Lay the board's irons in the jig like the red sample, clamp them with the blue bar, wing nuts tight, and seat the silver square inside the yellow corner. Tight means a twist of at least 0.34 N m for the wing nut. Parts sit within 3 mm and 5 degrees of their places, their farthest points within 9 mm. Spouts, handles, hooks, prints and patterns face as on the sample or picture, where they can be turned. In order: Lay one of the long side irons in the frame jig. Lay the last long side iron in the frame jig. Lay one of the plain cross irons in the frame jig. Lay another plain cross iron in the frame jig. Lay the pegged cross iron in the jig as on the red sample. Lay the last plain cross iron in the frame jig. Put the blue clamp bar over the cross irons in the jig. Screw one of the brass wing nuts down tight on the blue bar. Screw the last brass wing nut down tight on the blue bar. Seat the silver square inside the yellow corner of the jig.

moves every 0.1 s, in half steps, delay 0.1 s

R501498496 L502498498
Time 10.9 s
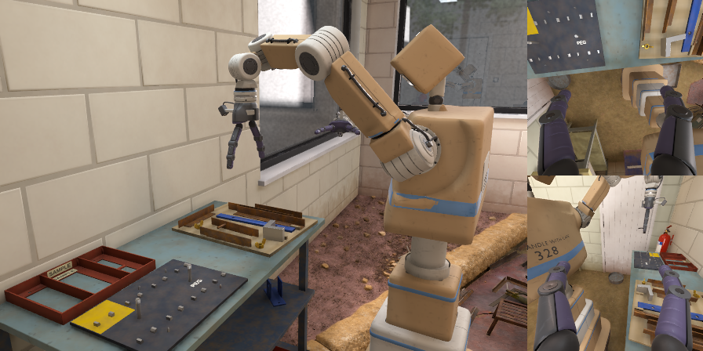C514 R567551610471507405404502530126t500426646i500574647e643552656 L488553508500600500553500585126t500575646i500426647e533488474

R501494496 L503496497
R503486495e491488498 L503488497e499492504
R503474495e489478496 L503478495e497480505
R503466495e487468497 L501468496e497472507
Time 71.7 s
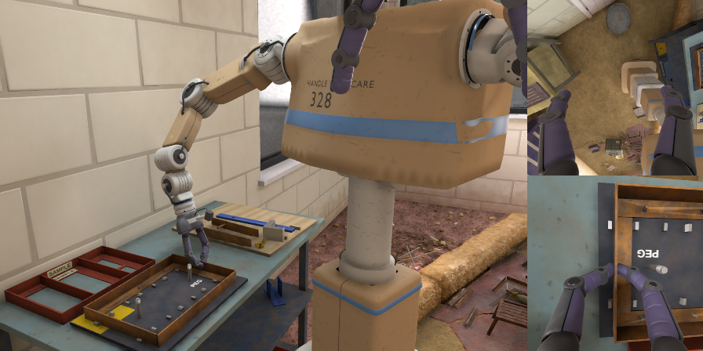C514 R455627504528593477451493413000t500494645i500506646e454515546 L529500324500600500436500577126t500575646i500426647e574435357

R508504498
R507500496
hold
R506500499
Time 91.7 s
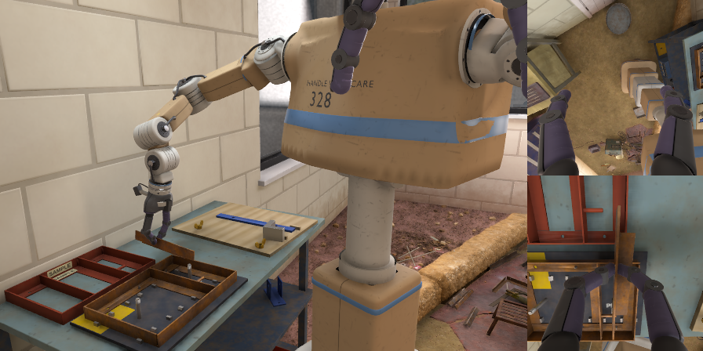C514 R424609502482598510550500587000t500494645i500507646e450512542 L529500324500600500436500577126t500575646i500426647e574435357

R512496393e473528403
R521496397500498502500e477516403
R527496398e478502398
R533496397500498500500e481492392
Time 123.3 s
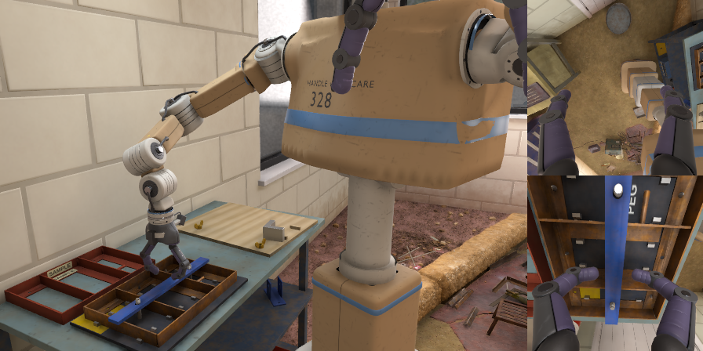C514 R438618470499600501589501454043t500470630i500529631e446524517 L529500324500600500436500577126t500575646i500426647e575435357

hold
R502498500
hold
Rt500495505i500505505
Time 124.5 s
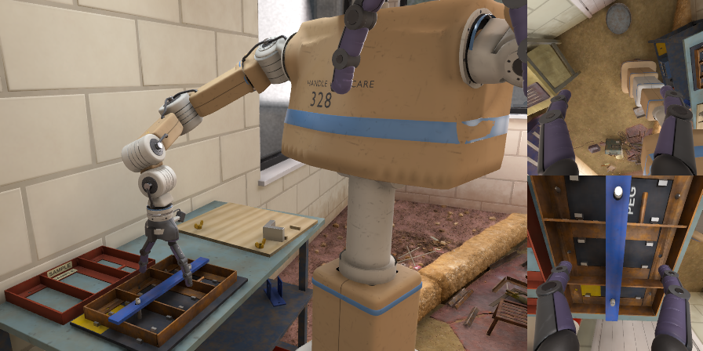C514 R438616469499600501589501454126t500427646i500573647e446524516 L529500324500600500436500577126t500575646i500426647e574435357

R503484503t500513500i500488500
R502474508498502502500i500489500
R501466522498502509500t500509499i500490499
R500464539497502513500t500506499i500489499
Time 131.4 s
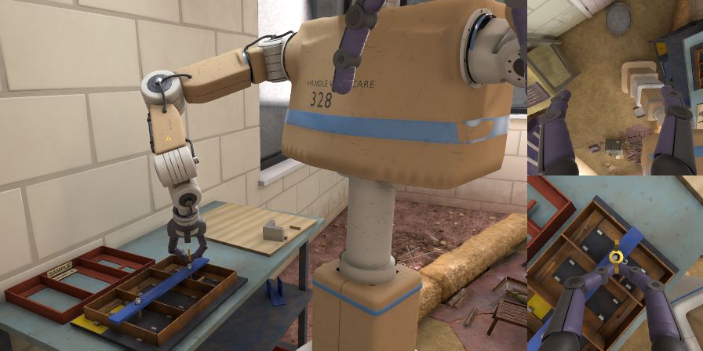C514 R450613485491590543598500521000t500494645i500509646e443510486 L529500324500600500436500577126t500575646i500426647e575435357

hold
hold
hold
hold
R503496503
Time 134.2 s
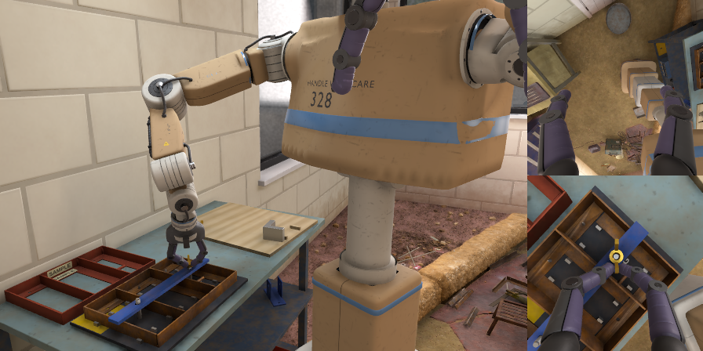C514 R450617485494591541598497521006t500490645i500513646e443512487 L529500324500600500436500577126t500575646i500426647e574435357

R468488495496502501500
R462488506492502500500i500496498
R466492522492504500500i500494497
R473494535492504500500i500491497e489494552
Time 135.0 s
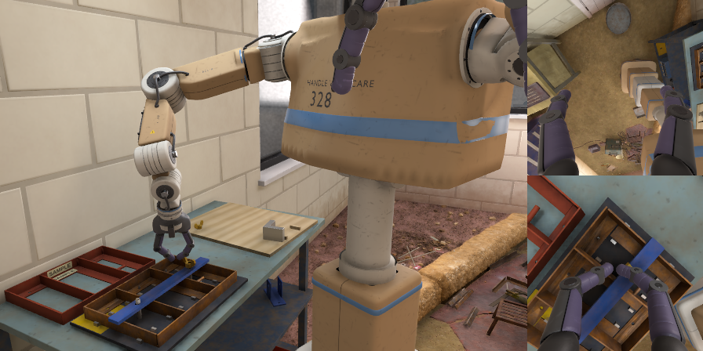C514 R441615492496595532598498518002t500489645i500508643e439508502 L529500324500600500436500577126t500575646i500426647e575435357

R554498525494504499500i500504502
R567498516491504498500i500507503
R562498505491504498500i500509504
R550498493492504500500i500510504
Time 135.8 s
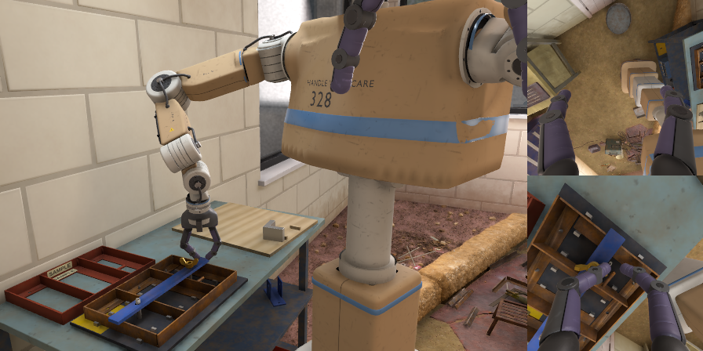C514 R458615492499598521599499513012t500486645i500515647e440510511 L529500324500600500436500577126t500575646i500426647e574435357

R481498467492504500500
R466498475492504500500
R448498485492504500500t500498501
R438498495492502500500t500497502
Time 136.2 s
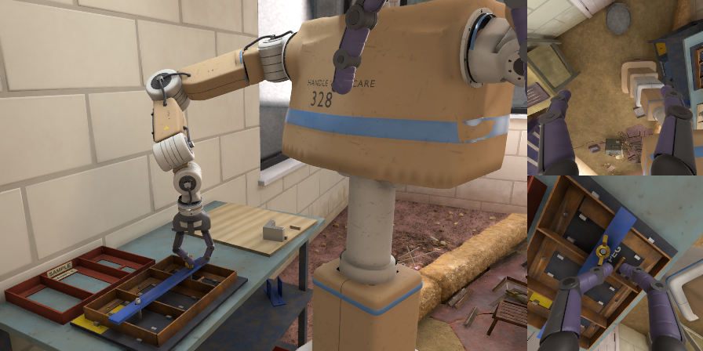C514 R453616485500599515600499509008t500489644i500514646e440509510 L529500324500600500436500577126t500575646i500426647e574435357

R442498506492502502500t500496502e497480523
R457496517492504502500
R471496527492504500500i500501500
R482498539492504500500i500498499
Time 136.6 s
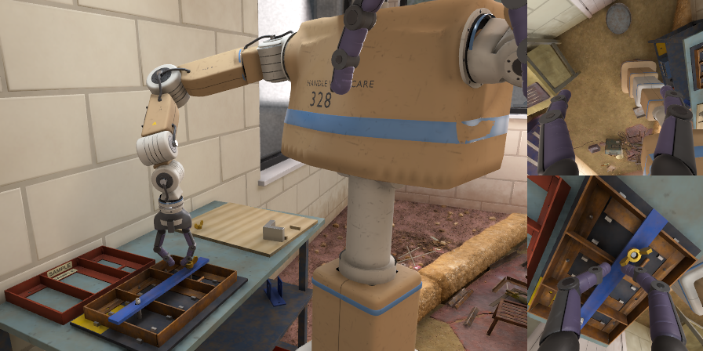C514 R442616486500600509600499507015t500486646i500517647e439506516 L529500324500600500436500577126t500575646i500426647e574435357

R497498544492504502500i500496499
R512498547492504502500
R527500539492502502500i500494499
R542500532494502499500i500497499
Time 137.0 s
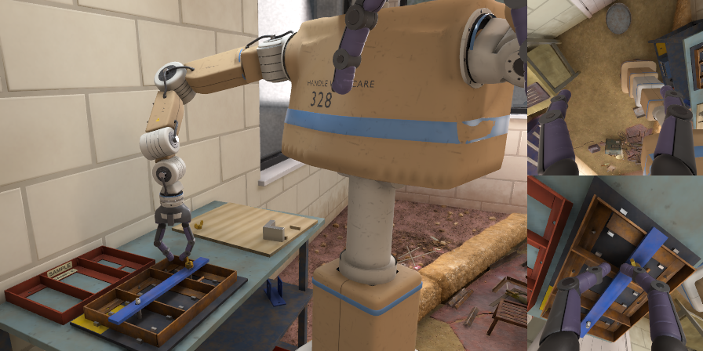C514 R441615494500600503600500504011t500485646i500513646e441504527 L529500324500600500436500577126t500575646i500426647e575435357

R557500518496504499500
R565500508i500505501
R547498502i500507503
Ri500507503
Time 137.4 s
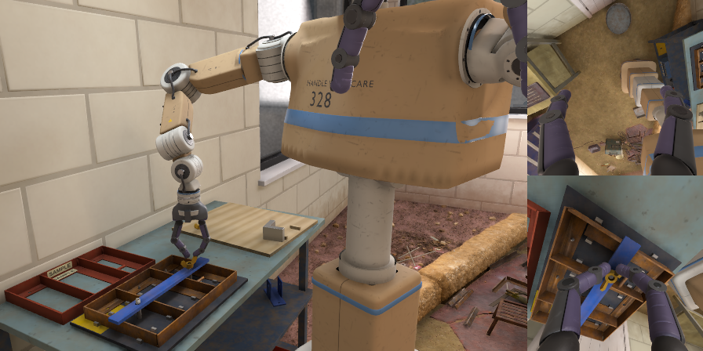C514 R452616497500600500600500502008t500485646i500510645e444505534 L529500325500600500436500577126t500575646i500426647e574435357

R506498499i500503501
hold
Rt500499500
hold
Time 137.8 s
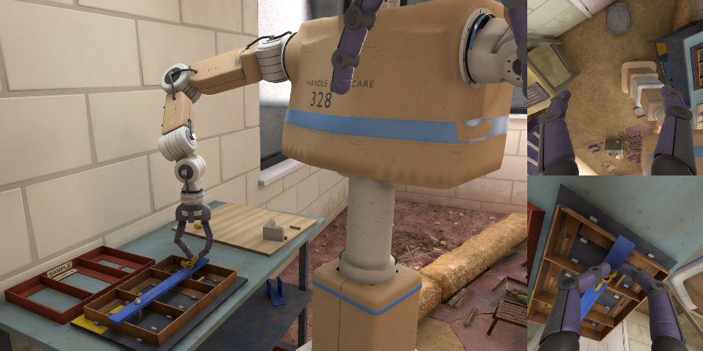C514 R453616497500600500600500502013t500485646i500515646e444505534 L529500324500600500436500577126t500575646i500426647e574435357

hold
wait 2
R519498492
R535498482500498500500
R533496472500502500500
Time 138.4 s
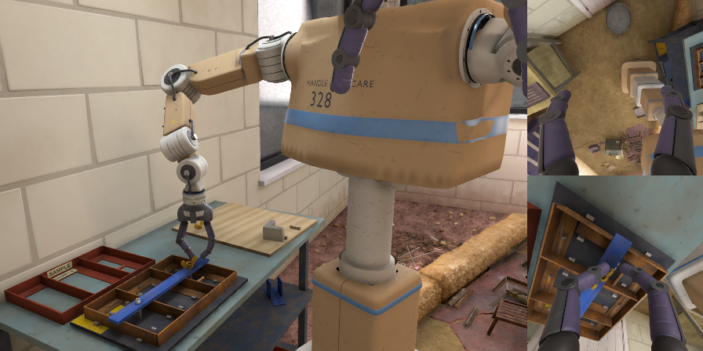C514 R455616496500600500600500502014t500484646i500515646e444506533 L529500324500600500436500577126t500575646i500426647e574435357

R523496462500508500500
R509498457500508500500t500503499
R495498458t500504499
R476496466500504500500e490498465
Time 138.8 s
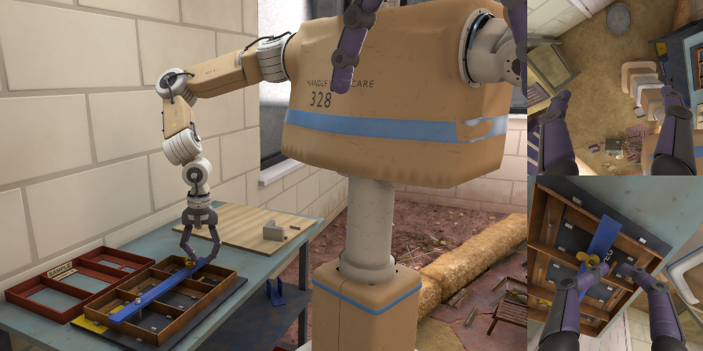C514 R458616488500600500600500498014t500484646i500515646e442508527 L529500325500600500436500577126t500575646i500426647e574435357

R463498479e491490477
R446498489498504500500t500498501
R437498501t500496501
R443498512500504502500t500495502
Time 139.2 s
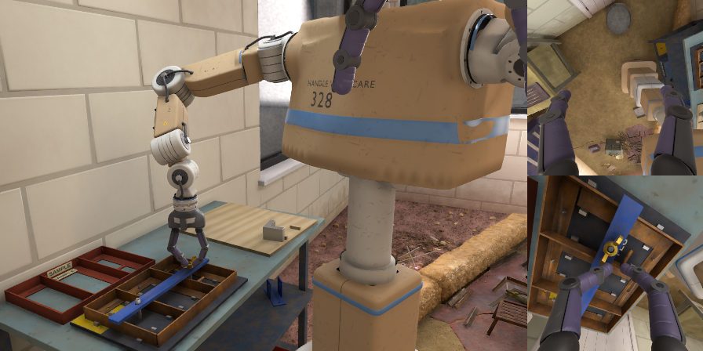C514 R449616484500600500600499495010t500488645i500515646e441507522 L529500324500600500436500577126t500575646i500426647e574435357

R460498521
R474496530500504500500
R486498540500504500500
R503498542500504502500
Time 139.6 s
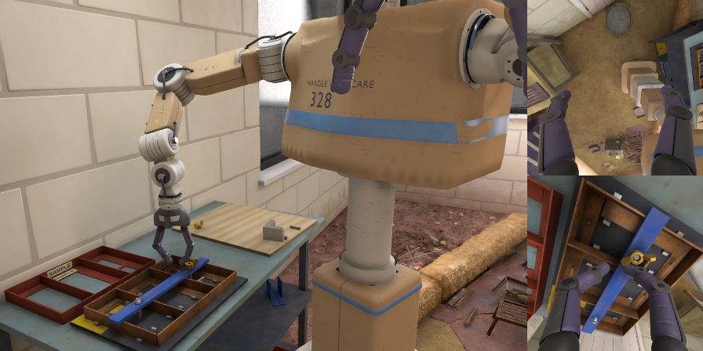C514 R440616489501600500600499493017t500484646i500518647e441505526 L529500324500600500436500577126t500575646i500426647e574435357

R517498541500504502500i500496499
R530500534t500501500i500495499
R538500525502502500500
R539500512
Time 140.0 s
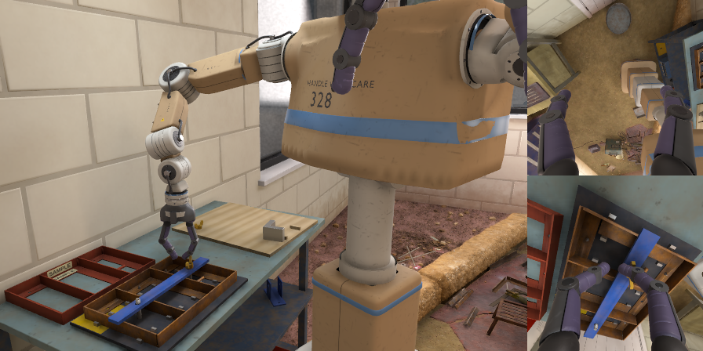C514 R444616496500600500599500490009t500484646i500510645e443504533 L529500324500600500436500577126t500575646i500426647e574435357

R535500503500502500500i500504502
R530500498i500506502
R530498496i500508503
R528498496i500509503
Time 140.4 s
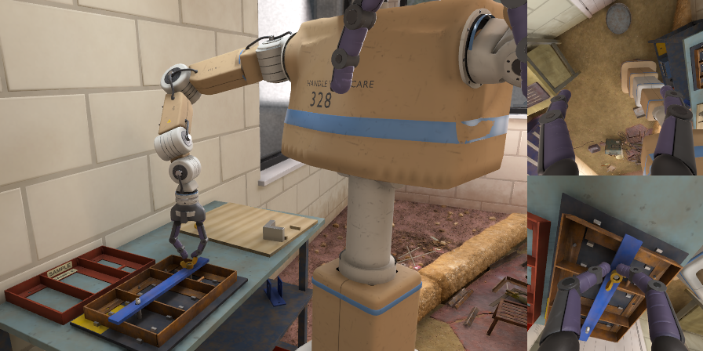C514 R450616497500600500599500488008t500485646i500510645e444505534 L529500325500600500436500577126t500575646i500426647e574435357

R527498494500502500500i500508502
R532498489i500504501
R535496480500504500500i500499500e490504473
R526496470500504500500i500497499
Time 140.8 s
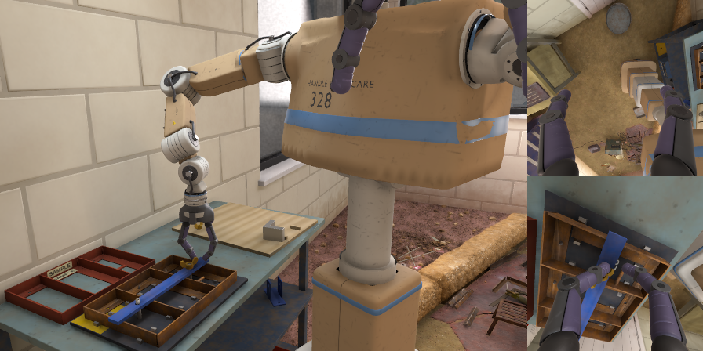C514 R456616495500600500599500487017t500484647i500518648e444507533 L529500324500600500436500577126t500575646i500426647e574435357

R516498460500504500500t500501499
R501498459
R487496460500502500500t500503499
R473496469500504500500t500503499
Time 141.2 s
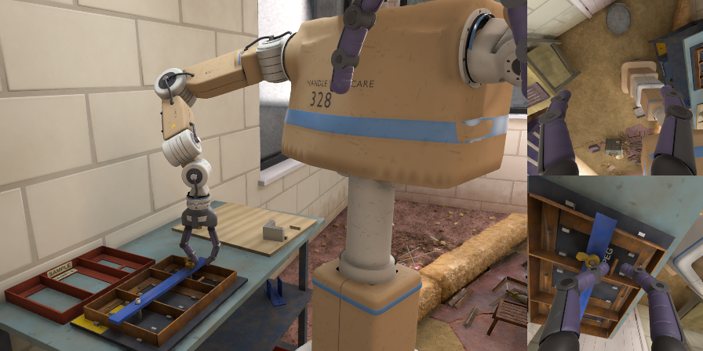C514 R458616487500600500599500484014t500484646i500515647e442508525 L529500325500600500436500577126t500575646i500426647e574435357

R459498482500504500500
R444498498498504500500t500498500
R437498511t500496501
R445498520500504500500t500495502
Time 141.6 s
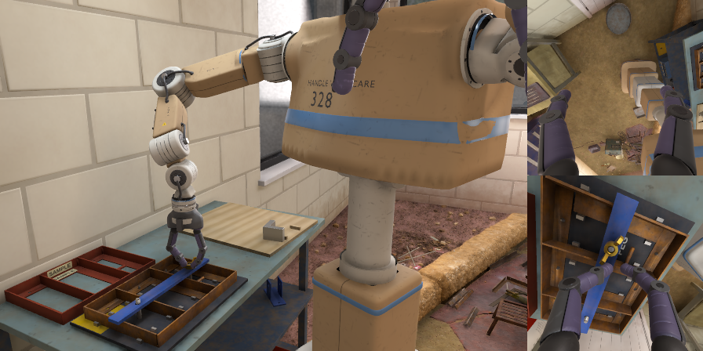C514 R448616484500600500598500481010t500488644i500515647e441507522 L529500324500600500436500577126t500575646i500426647e574435357

R462498524t500496501
R479496533500504502500t500499501
R492496541500504502500
R509498541500504500500t500501500i500497499
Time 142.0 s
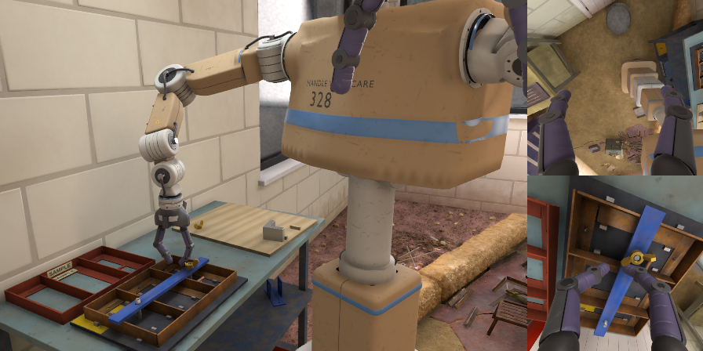C514 R440616490500600500598500479017t500484646i500518647e441506527 L529500324500600500436500577126t500575646i500426647e574435357

R518496537t500496500i500500499
R516488525
R510482508t500497500i500502499
R509484494
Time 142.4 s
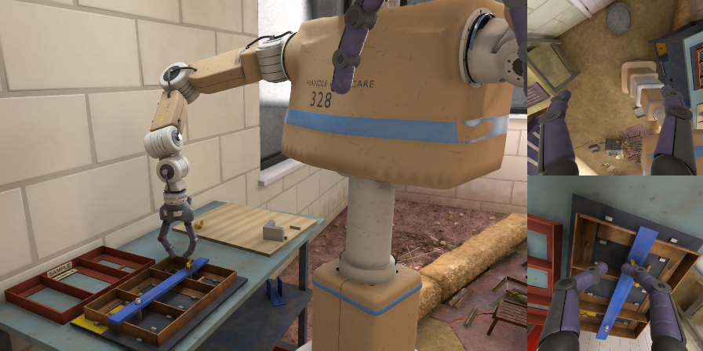C514 R442615496500600500597500477020t500481646i500517646e443504533 L529500324500600500436500577126t500575646i500426647e575435357

R510490488
R512492487i500501501
R514494489
R514494491
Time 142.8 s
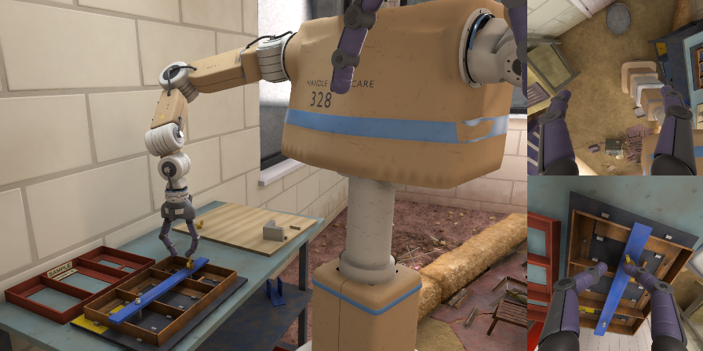C514 R444613494500600500597500477022t500481646i500519646e443504533 L529500324500600500436500577126t500575646i500426647e574435357

R515494493
R522500489
R530504485500494500500e493506477
R522502489500454500500e493502477
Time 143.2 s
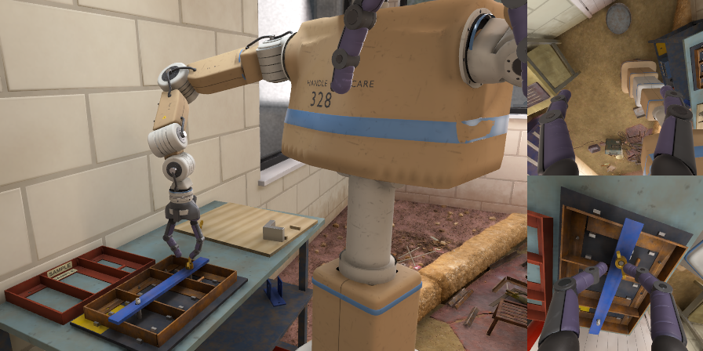C514 R448614491501600500598499478022t500481646i500519647e443505531 L529500325500600500436500577126t500575646i500426647e574435357

R509498496500412500500e493492485
R504498499500394500500e499502494
R502496500500392500500
R502496502500388500500
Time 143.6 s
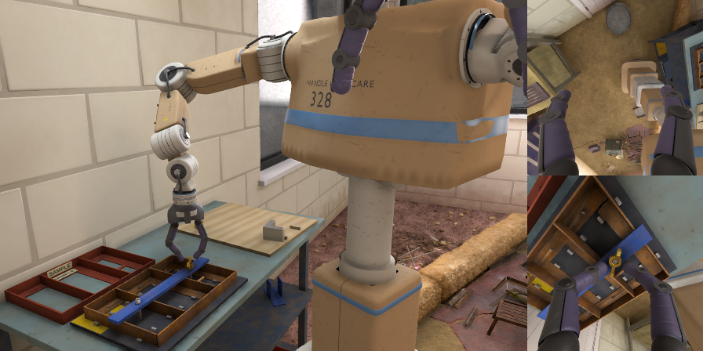C514 R449614490500600500591500541022t500481646i500519647e442504528 L529500324500600500436500577126t500575646i500426647e574435357

R502498502498390500500e500500500
R502498500498388500500
R502496500500390500500
R504496499500388502500e499502496
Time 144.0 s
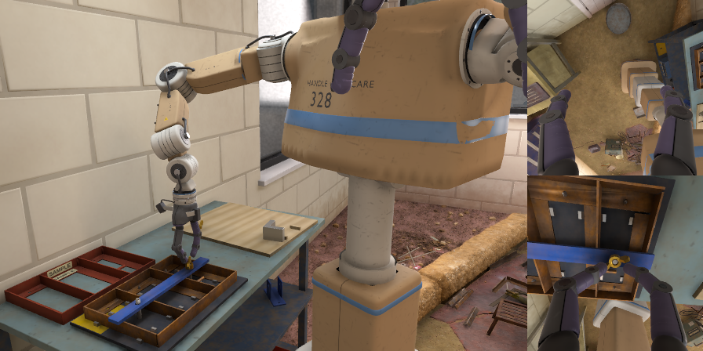C514 R449614490501600500530500595022t500481646i500519647e442504529 L529500324500600500436500577126t500575646i500426647e574435357

R502498502500390502500
R502498502500388500500i500499499
R502496500500390500500
R502496500500388500500
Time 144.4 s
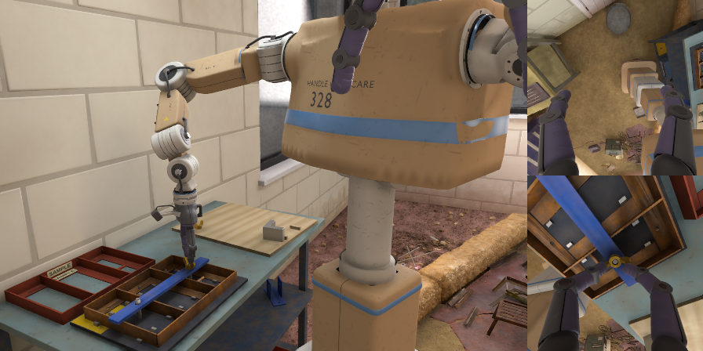C514 R449614490500600500449500586023t500480646i500520647e441504528 L529500324500600500436500577126t500575646i500426647e574435357

R502498500500398500500
R502498500500436500500
R502496500500478500500i500499500
R502496500500496500500i500498500
